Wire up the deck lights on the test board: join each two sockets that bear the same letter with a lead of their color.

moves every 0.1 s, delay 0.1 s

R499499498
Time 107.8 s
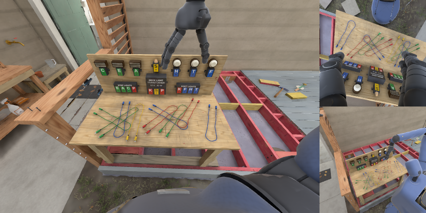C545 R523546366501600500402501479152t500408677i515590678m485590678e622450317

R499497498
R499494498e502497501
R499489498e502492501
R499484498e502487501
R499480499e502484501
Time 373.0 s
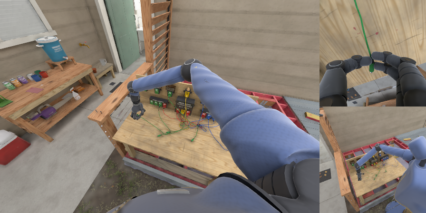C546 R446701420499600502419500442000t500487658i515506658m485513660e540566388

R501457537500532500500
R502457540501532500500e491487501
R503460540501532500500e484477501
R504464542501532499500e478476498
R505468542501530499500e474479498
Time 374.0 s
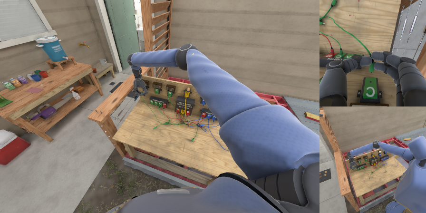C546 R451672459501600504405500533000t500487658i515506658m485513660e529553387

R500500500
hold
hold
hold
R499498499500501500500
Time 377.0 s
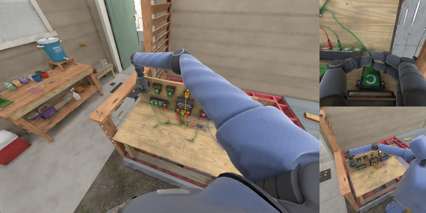C545 R454673470502600505406500534000t500487658i515506658m485513660e523556387

R500499499
hold
hold
hold
R499498498
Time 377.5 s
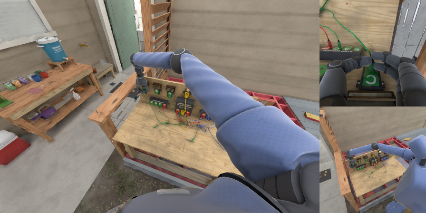C546 R454673469502600505406500534000t500487658i515505658m485513660e523556386

hold
hold
hold
hold
hold
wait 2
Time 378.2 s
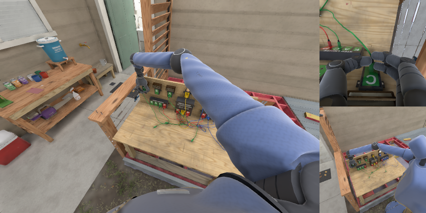C546 R454673469502600505406500534000t500487658i515505658m485513660e523555386

R500498498i500493496
R501498499t500509495i500497498m500491496
Rt500499499i500507500m500500498
R500498498t500491501i500515502m500508500
R500498498t500489501i500517502m500510500
Rt500489501m500510500
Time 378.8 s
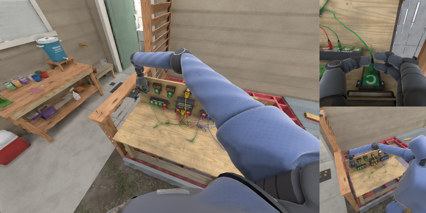C546 R454673469501600505406500534015t500480658i515517659m485518660e524555386

R500498498t500495500i500506500m500505500
Rt500499500
hold
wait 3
R500499497
hold
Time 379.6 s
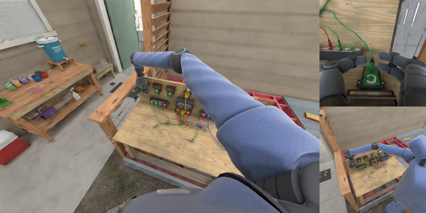C546 R454672469501600505406500534025t500476659i515523660m485523660e524555386

R500498497
hold
hold
hold
R498496493500499500500
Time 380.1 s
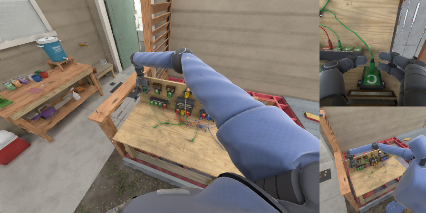C546 R454672469501600505406500534025t500476659i515523660m485523660e524555386

R497492487500498500500
R496489476500496500500
R495490465499492500500
R496492453499486499500e521479504
R498494445499482499500e522476502
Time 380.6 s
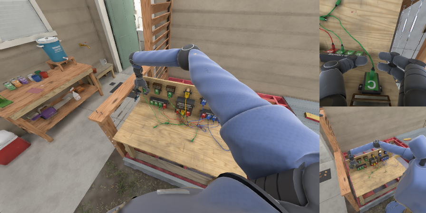C546 R452669455501600505402500522025t500476659i515523660m485523660e535548388

R502496439498479500500e530483502
R507500436498478500500e534491502
R515502438498477500500e534492500
R521505440498476500500e535494500
R530509443498476500500e539499499
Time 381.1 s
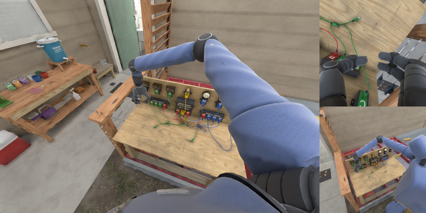C546 R459670420499600504403500476025t500476659i515523660m485523660e554541389

R538508450498477500500e542495497
R546515456497477499500e545510496
R549515465498477499500
R553520473498477499500
R554524480499477499500
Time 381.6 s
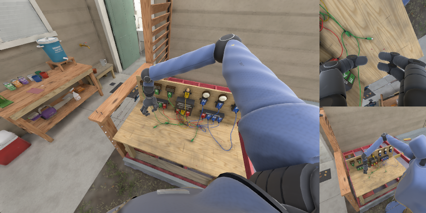C546 R485679401499600502421500438025t500476659i515523660m485523660e579542386

R553529487499477499500e543511490
R552533494499477499500e538513490
R547538502499477499500e529516492
R542540510499477500500
R536546515500478500500e512519496
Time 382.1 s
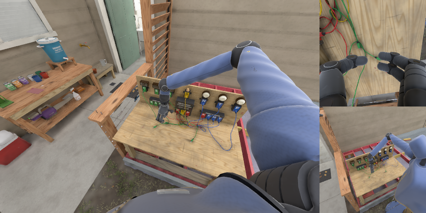C546 R508697401499600499451499413025t500476659i515523660m485523660e596549382

R529546520501479499500
R520539521501483499500e504531498
R513532519501488500500e509539495
R509523513501493500500e508531495
R505513508501497500500
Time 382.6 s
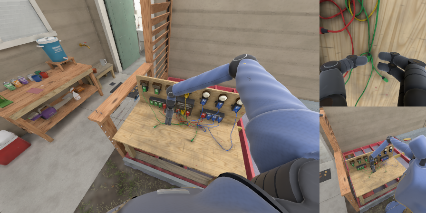C546 R519717410500600499477499403025t500476659i515523660m485523660e599563380

R501506503501499500500
hold
R498498499
hold
hold
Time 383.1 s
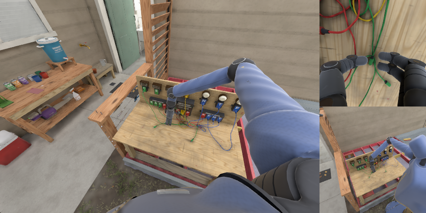C546 R520718412500600499477499403025t500476659i515523660m485523660e599564380

hold
R499498499
R498498500
hold
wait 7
R498500499499501497500
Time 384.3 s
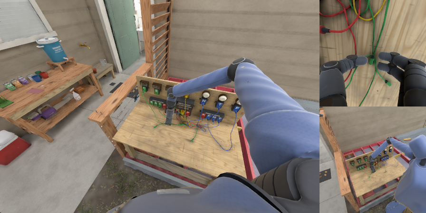C546 R520718412500600499477499403025t500476659i515523660m485523660e599564380

R496503499498503493500
R493508500497507487500
R493512500495509482500
R495514500495509483500
R499514499496507487500
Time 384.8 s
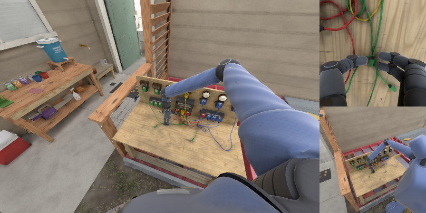C546 R518723412519598492468499405025t500476659i515523660m485523660e576570386

R502511497498503492500
R502506497500501497500
hold
hold
hold
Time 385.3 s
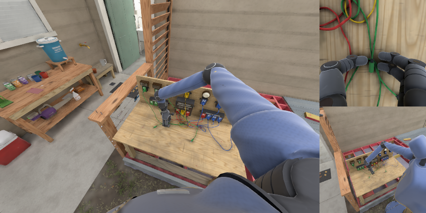C546 R519727412527596489463500407025t500476659i515523660m485523660e570573386

hold
hold
R500499499
Rt500504500i500497501m500497501
Rt500506500i500496500m500495500
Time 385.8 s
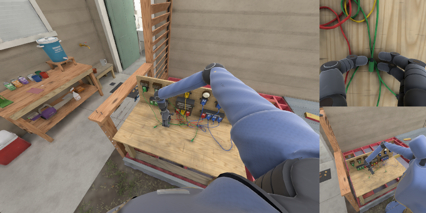C546 R519727412527596489463500407025t500476659i515523660m485523660e570573386

Ri500496500
Rt500504500i500495500m500494500
Rt500503500i500495500m500495500
Ri500495500m500495500
Rt500498499i500495500m500494499
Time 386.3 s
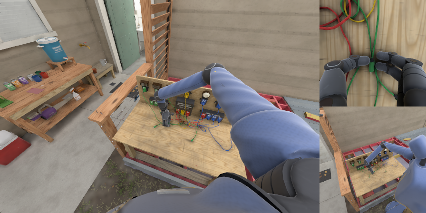C546 R519727412527596489463500407012t500482659i515516660m485517661e570573386

Ri500495500m500494499
Rt500497500i500495500m500494499
Ri500495500m500494499
Ri500495500m500494499
Ri500495500m500494499
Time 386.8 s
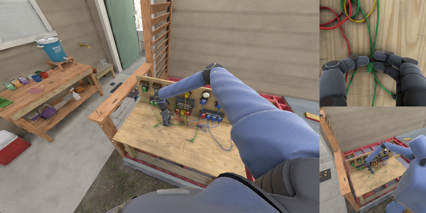C546 R519727412527596489463500407009t500479659i515510660m485511661e570573386

Ri500495500m500494499
Ri500495500m500494499
Rm500493498
Rt500508497i500496497m500495496
Rt500514494i500492494m500491494
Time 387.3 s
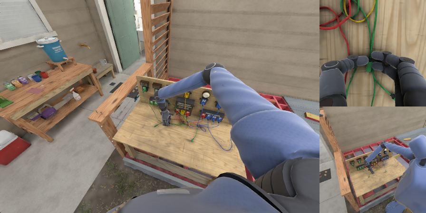C546 R519727412527596489463500407007t500477659i515505662m485508662e570573386

Rt500518492i500489492m500488492
hold
hold
Ri500490494m500485492
hold
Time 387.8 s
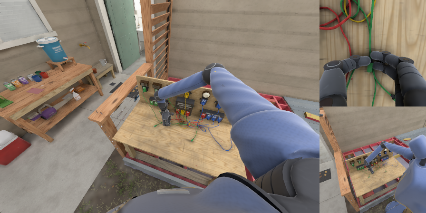C546 R519727412527596489463500407001t500483658i515504660m485510662e570573386

hold
R499495499
R499490499
R497484499501504503500
R495478498503508506500
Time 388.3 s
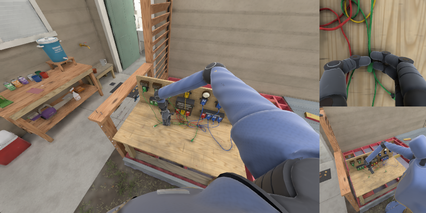C546 R519725412527596489462500407001t500483658i515503660m485510663e573571386

R493474499506514510500e539487494
R489472499507518513500e546488491
R488474499507517513500
R488479498507514511500
R490486499505510507500
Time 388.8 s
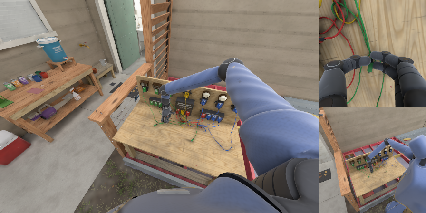C546 R513712412506600496439501421001t500483658i515503660m485510663e594565382

R494492499503506504500
R495495499
hold
hold
hold
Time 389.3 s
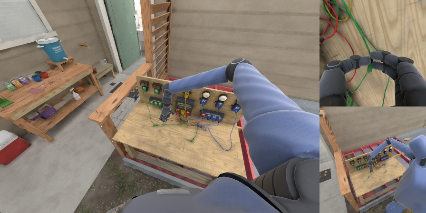C546 R511709412501600500433500425001t500483658i515503660m485510663e597565381

hold
hold
R495497501
R490495505500501500500
R482492510500505500500
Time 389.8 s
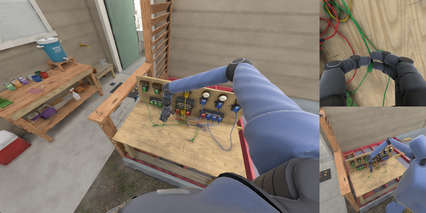C546 R509709413500600500433500426001t500483658i515503660m485510663e595565381

R474491515500510500500
R466489522501518501500
R462489527501524501500e465507509
R460491532501527501500e460507509
R460495534502528501500
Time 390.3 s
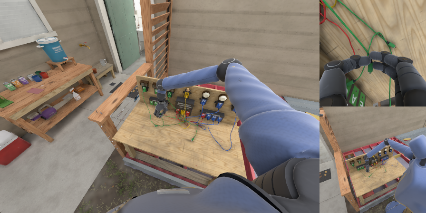C546 R494705425499600500414500448000t500484658i515501659m485510663e580567385

R462499536502529500500
R463502536502528500500
R461506534502528500500
R463510530502526500500
R469514525502521500500
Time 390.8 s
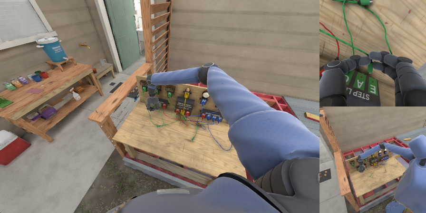C546 R473708445500600503400500503000t500483658i515500658m485509663e555577387

R478516519502516500500
R486515512502509500500t500514493i500494496m500485491
R492511507502503500500
hold
R496500500
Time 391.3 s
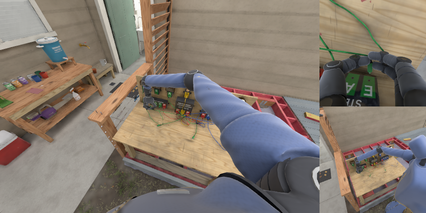C546 R469715452501600504402500518000t500482658i515498658m485509662e544583386

R496499499501500500500
hold
hold
hold
hold
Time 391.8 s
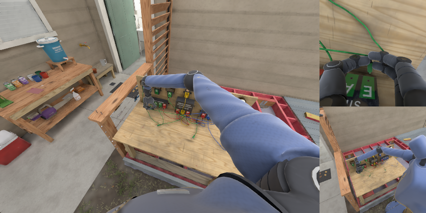C546 R468715452501600505402500518000t500482658i515498658m485509662e545583386

hold
hold
hold
R498498498500500500500
R501498497500501500500
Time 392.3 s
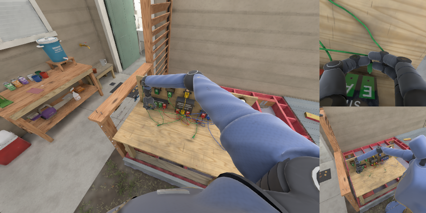C546 R468715452501600505402500519000t500482658i515498658m485509662e545583386

R505498496500503500500e503499500
R509498495500504500500
R513497494500505499500
R516498492500506499500
R516498493500506500500
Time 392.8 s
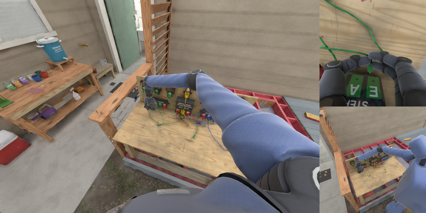C546 R473714450501600505403500526000t500483658i515499658m485509663e552582386

R513499494500504500500
R509499495500503500500
R505499496
R502499498
hold
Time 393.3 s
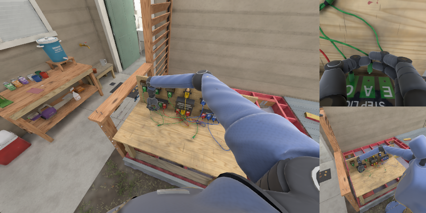C546 R478714448501600505405500531000t500483658i515500658m485509663e558583385

hold
hold
hold
hold
hold
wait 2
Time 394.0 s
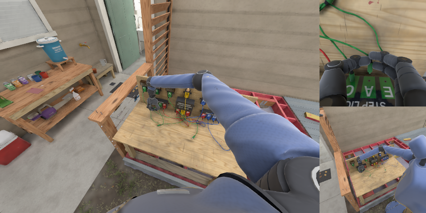C546 R479715448501600505405500531000t500483658i515500658m485509663e558583385

hold
R500498499
R501498501
R501498503
R501498503
R501498503500499499500
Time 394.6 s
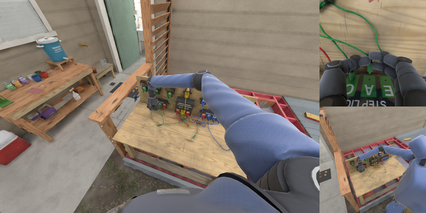C546 R479714449501600505405500531000t500483658i515500658m485509663e557583385

R501498503
R501498502
R501498502
R501498503
R501498503
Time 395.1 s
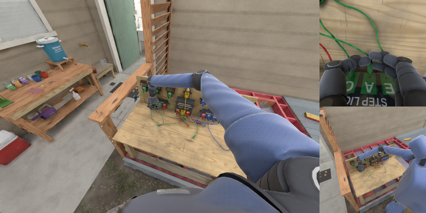C546 R480714452502600504405501530000t500483658i515500659m485509663e556582386

R501499503
R501498503
R501498503
R502498504
R502498504
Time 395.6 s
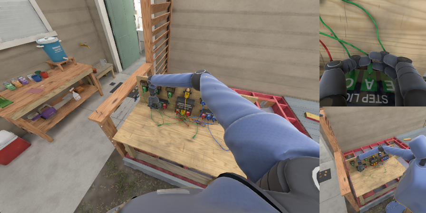C546 R481714454502600504405501530000t500484658i515500659m485509663e555582386

R501498504
R501498503
R502498504
R502498505
R502498506
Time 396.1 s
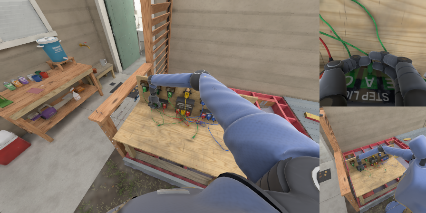C546 R482715456502600504405501530000t500483658i515500659m485509663e554583386

R503497507
R503497508
R503498507
hold
R500499499
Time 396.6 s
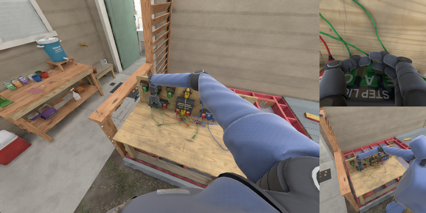C545 R482714457502600505405501531000t500483658i515500659m485509663e553583386

hold
hold
hold
hold
hold
R499498499
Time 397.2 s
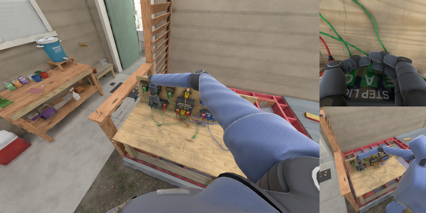C546 R482714457502600504405501531000t500484658i515500659m485509663e554583386

hold
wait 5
R499498498
hold
R500498499t500513493i500495496m500486491
Rt500505496i500505499m500496494
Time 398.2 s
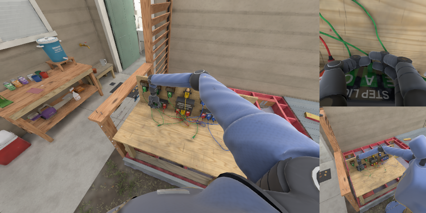C546 R482714456502600504405501530000t500484658i515500659m485509663e554583385

R501498499t500496499i500517501m500509497
Rt500492501i500520502m500513498
Rt500491501i500521502m500513498
Rt500491502i500511501m500508500
R501499498t500493502m500503500
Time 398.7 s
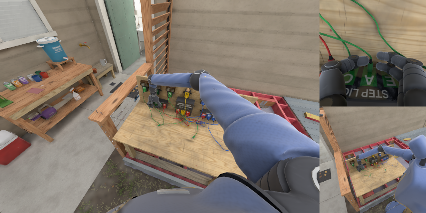C546 R482714456502600504405501531023t500477658i515523660m485523660e554583386

Rt500494502
Rt500495502
hold
hold
R502496495500499501500
R501492490500497501500
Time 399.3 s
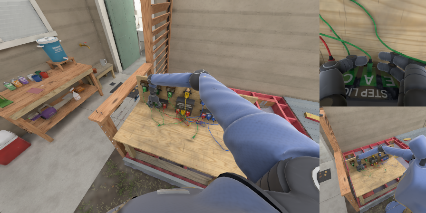C546 R482713456502600504405501531026t500475658i515523660m485523660e555582386

R499489480500494501500t500499501
R496487469500490500500t500503499
R496487457500484500500
R498489448499478500500t500503499e524491500
R502492443499474500500e527489499
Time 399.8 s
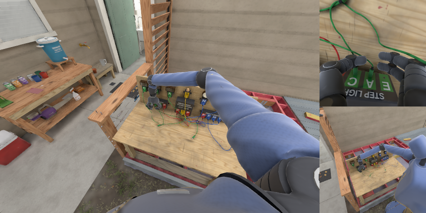C546 R481708441501600505401500511026t500475659i515523660m485523660e568577386

R506494443499473500500e527490498
R510495443499472500500e527492497
R514497445499472499500e526493496
R519498446498472499500e527494495
R523497448498472499500e529493494
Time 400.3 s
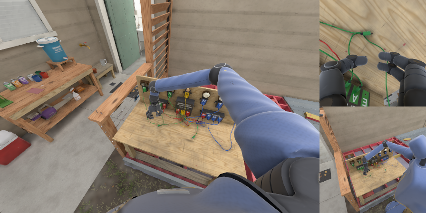C546 R487706409499600504410501457025t500475659i515523660m485523660e583572384

R528497451499473500500e533493492
R533498454499473500500e536493490
R539499457499472499500e539493488
R542498462499472499500e540493486
R544499465499473499500e542492484
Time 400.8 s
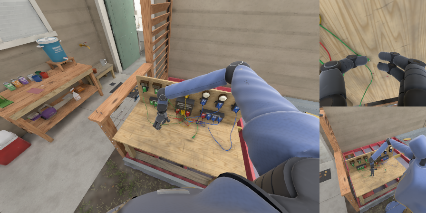C546 R505705386498600503443501418025t500475659i515523660m485523660e603567379

R546499468499473499500e543491482
R548500472499473499500e545492479
R550501475499472499500e546493476
R552501478500472499500e547492473
R552502481500473499500
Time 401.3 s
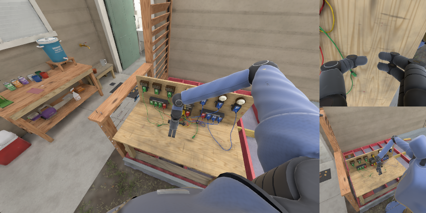C546 R529705372498600501486501401025t500476659i515523660m485523660e626562367

R553504484500473499500
R553506489500472499500e548503462
R553507494500472499500e549507458
R554510499500473499500e543504460
R551513507501474499500e532499468
